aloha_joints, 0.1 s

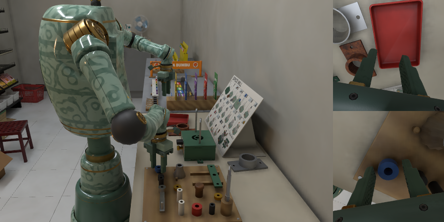R joints 37 45 -85 119 66 -94 -119, 254 -173 851, 0 1 -100, 70 -71 0, 42. L joints 35 75 -53 130 97 -100 53, 307 330 1000, 1 0 -100, 49 87 0, 36. Torso joints 453. Base. Camera 242 -1132 1431, 4 94 -34, 100 -4 0
[0.606, 1.306, -0.931, 2.262, 1.699, -1.737, 0.917, 0.32, 0.643, 0.787, -1.486, 2.076, 1.159, -1.647, -2.078, 0.38, 0.453, 0.000, 0.000, 0.000]

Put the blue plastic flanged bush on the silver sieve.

[0.606, 1.306, -0.931, 2.262, 1.699, -1.738, 0.917, 0.32, 0.643, 0.787, -1.486, 2.075, 1.159, -1.646, -2.079, 0.02, 0.453, 0.000, 0.000, 0.000]
